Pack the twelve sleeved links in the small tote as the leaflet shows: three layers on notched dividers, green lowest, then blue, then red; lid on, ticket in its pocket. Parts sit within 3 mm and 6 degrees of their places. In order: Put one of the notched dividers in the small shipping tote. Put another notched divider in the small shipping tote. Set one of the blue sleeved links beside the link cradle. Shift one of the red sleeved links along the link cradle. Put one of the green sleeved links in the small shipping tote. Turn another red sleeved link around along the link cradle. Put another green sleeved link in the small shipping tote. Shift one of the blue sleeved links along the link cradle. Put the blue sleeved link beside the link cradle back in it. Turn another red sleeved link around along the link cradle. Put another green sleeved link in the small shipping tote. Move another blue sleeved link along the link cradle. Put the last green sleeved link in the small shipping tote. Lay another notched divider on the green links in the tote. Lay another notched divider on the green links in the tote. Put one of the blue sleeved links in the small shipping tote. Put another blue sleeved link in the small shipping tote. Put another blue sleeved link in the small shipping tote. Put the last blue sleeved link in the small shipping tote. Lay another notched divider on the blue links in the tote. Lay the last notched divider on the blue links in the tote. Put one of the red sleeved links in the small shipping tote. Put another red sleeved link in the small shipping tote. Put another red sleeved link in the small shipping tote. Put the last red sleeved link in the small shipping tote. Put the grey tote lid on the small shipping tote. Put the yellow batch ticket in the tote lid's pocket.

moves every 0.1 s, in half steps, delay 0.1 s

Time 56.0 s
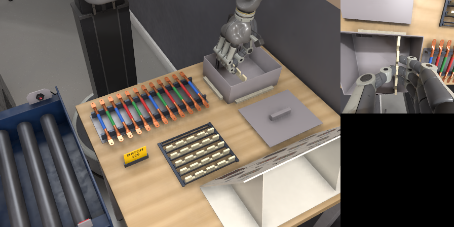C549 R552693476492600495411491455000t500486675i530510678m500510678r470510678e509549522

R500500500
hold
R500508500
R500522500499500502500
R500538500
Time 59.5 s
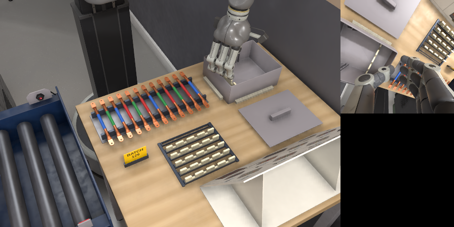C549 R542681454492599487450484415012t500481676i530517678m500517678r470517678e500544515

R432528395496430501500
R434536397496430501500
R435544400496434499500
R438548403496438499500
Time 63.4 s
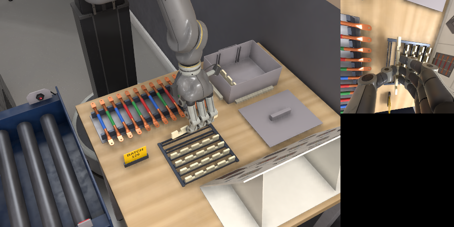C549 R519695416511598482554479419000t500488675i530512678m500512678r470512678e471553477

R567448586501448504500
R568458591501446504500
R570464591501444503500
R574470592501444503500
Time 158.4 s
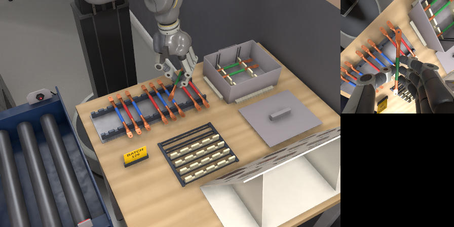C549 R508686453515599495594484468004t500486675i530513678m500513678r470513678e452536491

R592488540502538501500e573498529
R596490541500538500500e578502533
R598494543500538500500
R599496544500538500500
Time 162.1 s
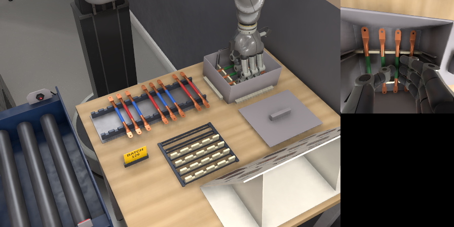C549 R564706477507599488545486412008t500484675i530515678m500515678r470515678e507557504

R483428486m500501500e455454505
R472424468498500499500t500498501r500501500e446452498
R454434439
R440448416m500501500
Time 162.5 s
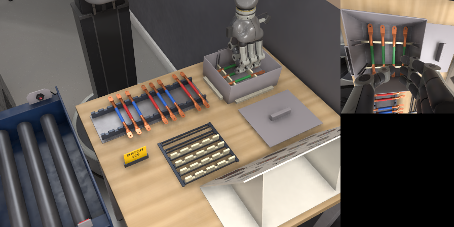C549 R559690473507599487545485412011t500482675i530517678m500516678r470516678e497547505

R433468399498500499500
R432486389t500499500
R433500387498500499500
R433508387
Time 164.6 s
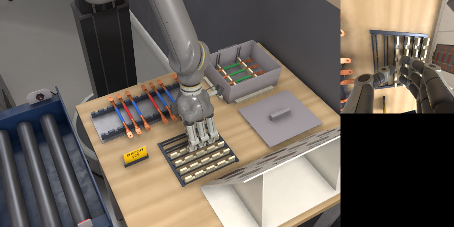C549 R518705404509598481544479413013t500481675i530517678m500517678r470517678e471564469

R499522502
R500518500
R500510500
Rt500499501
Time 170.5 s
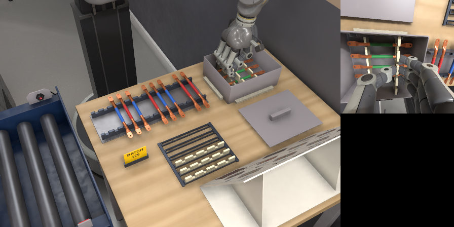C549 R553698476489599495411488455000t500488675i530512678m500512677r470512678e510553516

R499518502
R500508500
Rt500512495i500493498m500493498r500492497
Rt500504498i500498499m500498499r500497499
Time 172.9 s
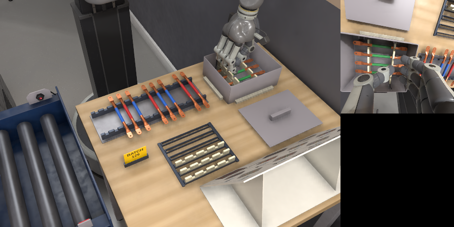C549 R552687470490599493419488443013t500481675i530517678m500517678r470517678e505548517

R456480388497436503500e457494438
R451494382497434501500
R449506381497434501500
R449514381496434501500
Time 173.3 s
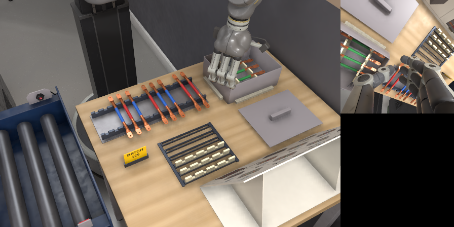C549 R542684445493599487455485412013t500481675i530517678m500517678r470517678e496546504

R449520383496434501500
R448526385496434501500
R450536386494436498500
R451544390495438496500
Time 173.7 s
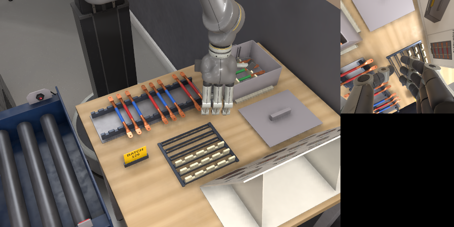C549 R531689419500598482505482402013t500481675i530517678m500517678r470517678e486551488

R455550402497446497500
R465552418496456499500
R478546449496470499500
R490536478499486497500
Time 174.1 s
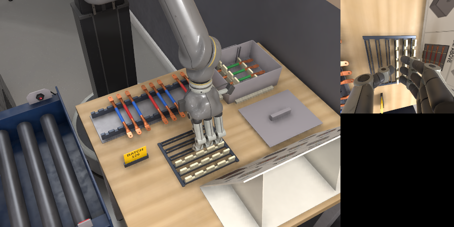C549 R522700399508598482541480411013t500481675i530517678m500517678r470517678e473563470

R498518493
R501506498
hold
hold
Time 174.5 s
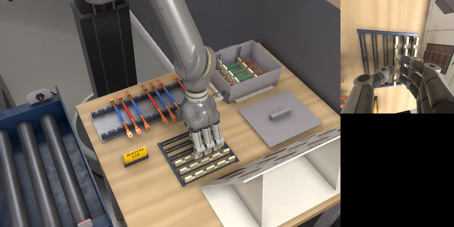C549 R521703397509598482544480412013t500481675i530517678m500517678r470517678e471568467

R501508503
R501518503
R499524502
R500522500
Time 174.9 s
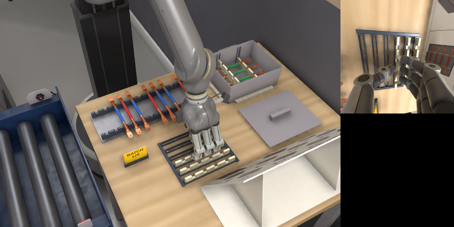C549 R521706397509598482543480412013t500481675i530517678m500517678r470517678e472569466

R500520500
R500518500
R500510500
R499506502t500499501
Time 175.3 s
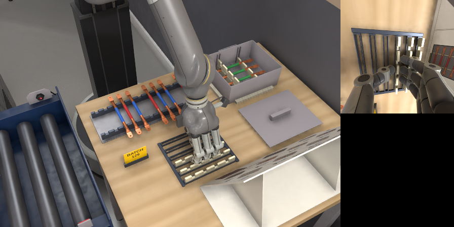C549 R521710397509598482544479412011t500482674i530517678m500517678r470517678e473572465

Rt500501501i500496500m500497500r500496500
Rt500502501m500496500r500495500
Ri500496500
Rt500502501i500495500m500496500r500495500
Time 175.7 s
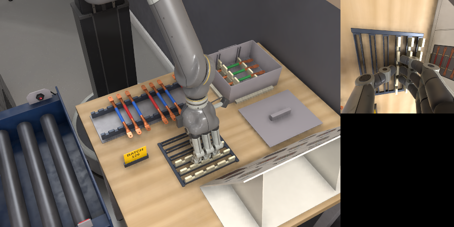C549 R521710397509598482544479412006t500485675i530514678m500514678r470513678e473572465

Rt500498501i500495500m500496500r500499500
Rt500497501i500499500m500496500
Rt500502499i500499499m500499499r500498499
Rt500510496i500496497m500497498r500494497
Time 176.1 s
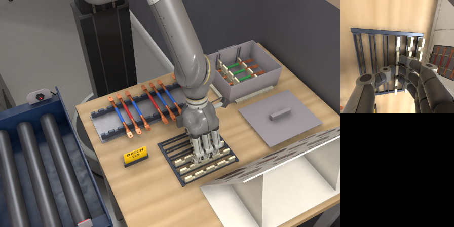C549 R521710397509598481544479412003t500485675i530512678m500511678r470512678e473572465

Rt500516493i500492496m500493497r500490496
Rt500517492i500491496m500492496r500490496
hold
Rt500515493m500492497
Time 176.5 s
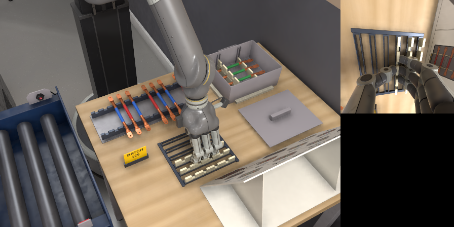C549 R521710397509598482544479412001t500487674i530511678m500511677r470511678e473572465

Ri500491497
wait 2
R500492500
R500482500500498500500
R501468504
R505456510500494500500
R521442534499482502500
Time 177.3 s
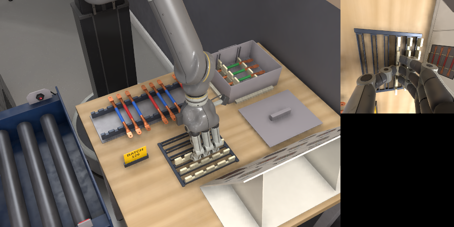C549 R521707398510598482544479413001t500487674i530511678m500511677r470511678e472569466

R534434559501470503500
R546436581501460503500
R554444595501452504500e491450535
R561452601501448504500
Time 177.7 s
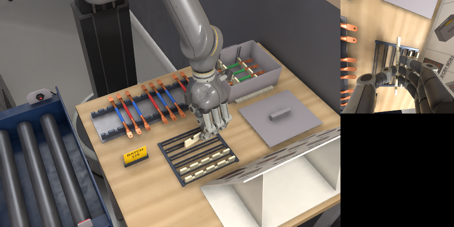C549 R528693409512598484562480424001t500487674i530511678m500511677r470511678e470558473

R560458603501448504500
R561464607501446504500
R563468608501446504500
R563472608501446503500
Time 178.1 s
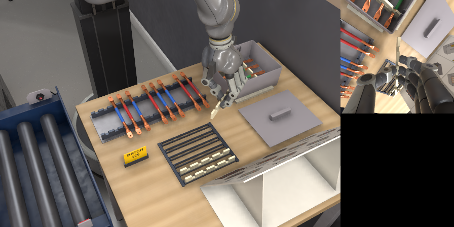C549 R541684432515598488587482455001t500487674i530511678m500511677r470511678e470549481

R563476608501444503500
R563482608499444504500
R564488610499444504500
R564494610499444502500
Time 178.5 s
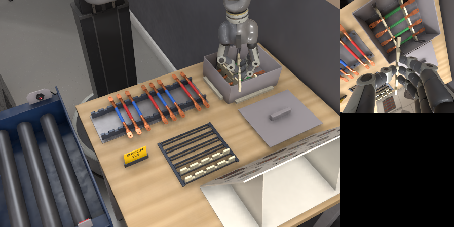C549 R555678456516599494599484496001t500487674i530511678m500511677r470511678e474546487

R561504605499446502500
R553516592497454501500
R544528575498464499500
R525534546500476500500
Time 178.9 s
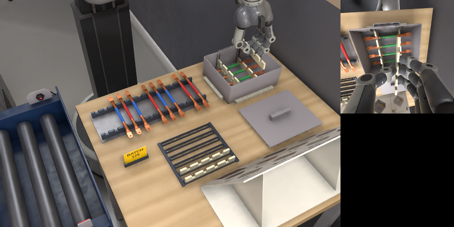C549 R569679480515599499593486535001t500487674i530511678m500511677r470511678e483547490

R510530520
R503518505501496498500
hold
hold
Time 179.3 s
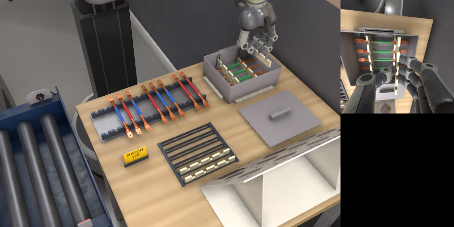C549 R572685486515599500588486546001t500487674i530511678m500511677r470511678e488551489

hold
R500508500499502504500e507508498
R500516500498502508500
R499516502
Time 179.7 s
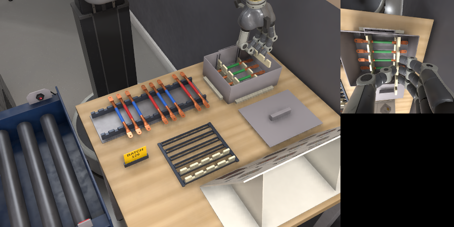C549 R572686486515599500588487546001t500487674i530511678m500511677r470511678e488552489

R499512504499500504500
R497508503
R499506504504500501500
R499506502506500502500
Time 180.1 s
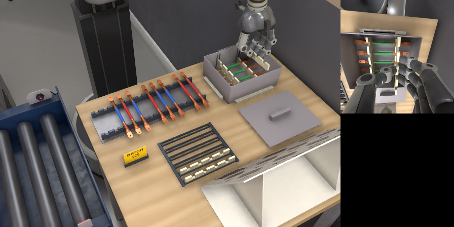C549 R572689487511599499589491545001t500487674i530511678m500511677r470511678e491554489

R501506498507500504500
R501508498507500504500
R501510498
R501510498502500501500
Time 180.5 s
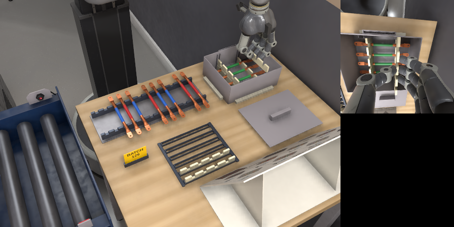C549 R572691487509600504589491545001t500487674i530511678m500511677r470511678e491557486

R501510498
hold
hold
hold
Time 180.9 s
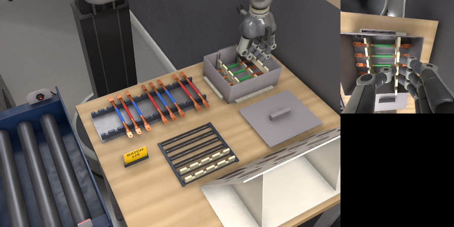C549 R572693486508600505589490545001t500487674i530511678m500511677r470511678e492559485

R500516500
R500532500
R500542500
R500540500
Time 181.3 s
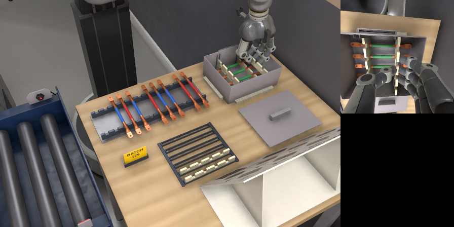C549 R572696486508600505589490545001t500487674i530511678m500511677r470511678e494561485

R498532499
R500520500
R500508500
R498502499t500511495i500493497m500494497r500493497
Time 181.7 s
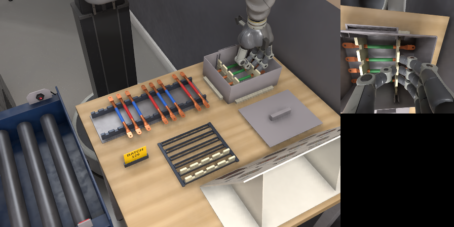C549 R572703486508600505589490545001t500487674i530511678m500511677r470511678e496565484

Rt500504498i500497499m500498499r500498499
Rt500499500i500501500m500501500r500501500
Rt500498500i500502500m500502500r500502500
Rt500497500i500503500m500503500r500503500
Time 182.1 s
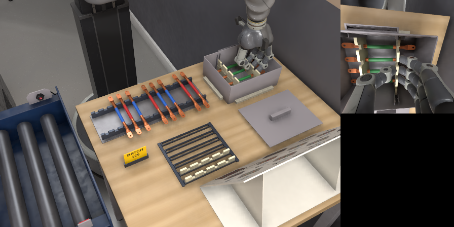C549 R572703486508600505589490545002t500486674i530512678m500512677r470512678e496565484

hold
hold
Ri500503500m500502500r500502500
Rt500498501r500502500
hold
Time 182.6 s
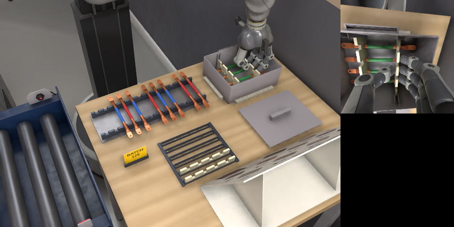C549 R572704486508600505589490545008t500484674i530515678m500515677r470515678e496565484

Rt500498501
Rt500498501m500501501
Rr500501500
R500498500
R500490500
R498478499
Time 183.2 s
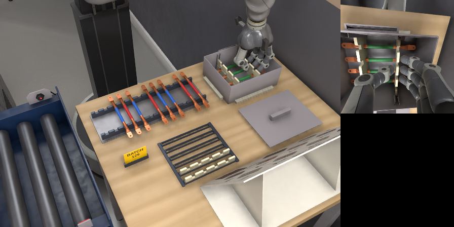C549 R572703486508600505589490545012t500481676i530517678m500517678r470517678e496565484

R494460498
R487448496499500502500
R466442483496500507500
R439444473494500513500
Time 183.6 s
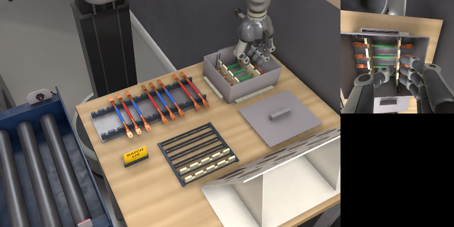C549 R570694485507600504589492545012t500481676i530517678m500517678r470517678e493559485

R413456462493500517500
R394470452489500522500
R385484447488500526500e467468513
R383494446487500527500
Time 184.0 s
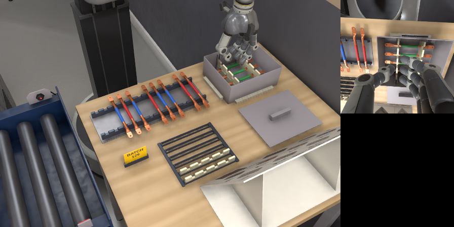C549 R549685476494600496589507545012t500481676i530517678m500517678r470517678e484549489

R381506446487500527500
R380514448487500527500
R382526448488500526500
R388538450488500526500
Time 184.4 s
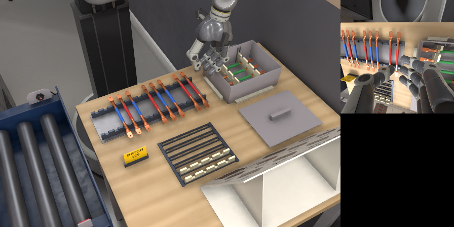C549 R523687464476596488586527544013t500481676i530517678m500517678r470517678e479544491

R402552457488500524500
R422560467490500518500
R452554479494500511500
R478542491496500505500e519530479
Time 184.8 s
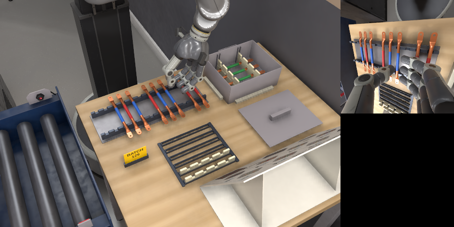C549 R503698456462591481581542541012t500481676i530517678m500517678r470517678e482549488

R492524498e511518487
hold
hold
hold
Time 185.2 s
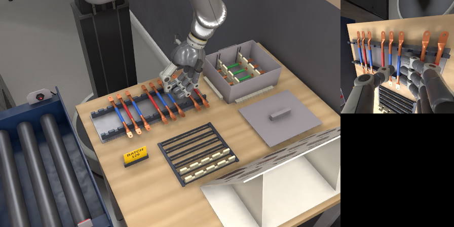C549 R501702455461590480580544540013t500481676i530517678m500517678r470517678e485553485

R501508498
R499516497
R497520497
R497520497
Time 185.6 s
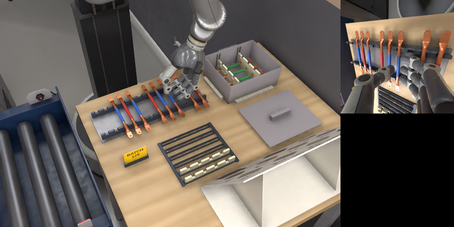C549 R501704455461590480580544540013t500481676i530517678m500517678r470517678e485554484

R496518499
R498514499
R498508499
hold
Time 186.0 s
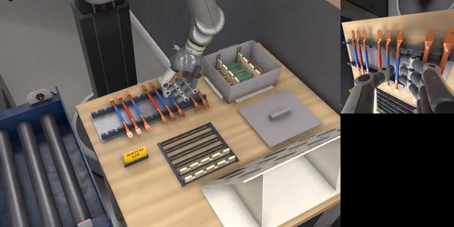C549 R500708454461590480581543540012t500481676i530516678m500516678r470516677e487557483

R500504500499500502500m500501500r500501501
Rt500504500i500497501m500496500r500497501
Rt500505500i500496501m500495500r500496501
R501502503t500505500m500495500r500495500
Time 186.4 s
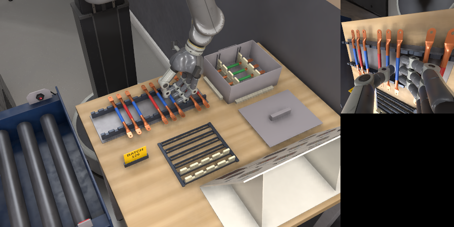C549 R500708454461590480580544540009t500482676i530515678m500515678r470515678e487557483

Rt500501500i500494500m500494500r500494500
Rt500503499i500498499m500498499r500498499
Rt500509496i500496498m500496498r500496498
Rt500516493i500494497m500494497r500494497
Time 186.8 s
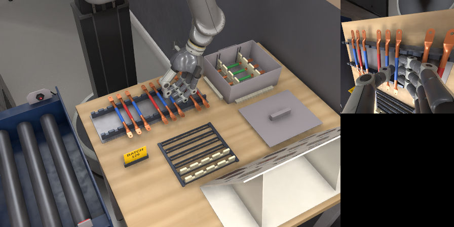C549 R500708454461590480580544540006t500483677i530512679m500512679r470512679e487557483

Rt500517492i500493497m500493497r500493497
Ri500492497m500492497r500492497
hold
hold
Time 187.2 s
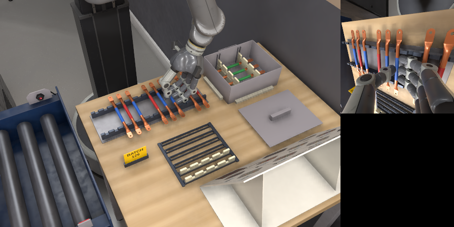C549 R500708454461590480580544540004t500485675i530512678m500512678r470512678e487557483

R500492500
R500480500
R502466501500498500500
R510454501500494500500
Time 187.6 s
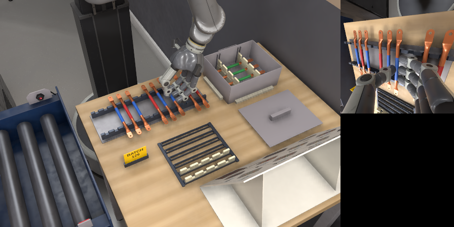C549 R500705454461590480580544540004t500485675i530512678m500512678r470512678e486556484

R533438508499478502500
R557428518499462502500
R580434525499446504500
R597446526497434503500
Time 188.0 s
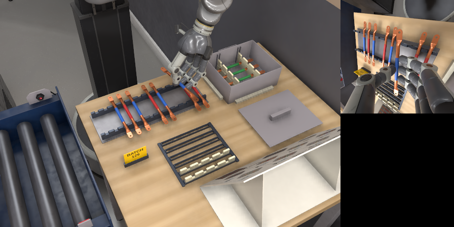C549 R510691457466589472569545557004t500485675i530512678m500512678r470512678e484547492

R604462529497430503500
R606474529497428503500
R604484529496428501500e516496524
R602490528496428499500
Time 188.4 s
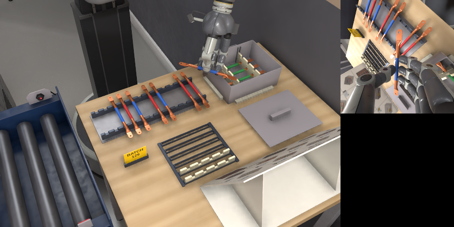C549 R533684462484588455529548583004t500485675i530512678m500512678r470512678e488542501

R600498527496428499500
R602504528496430499500
R595514524496434499500
R582520519497442497500
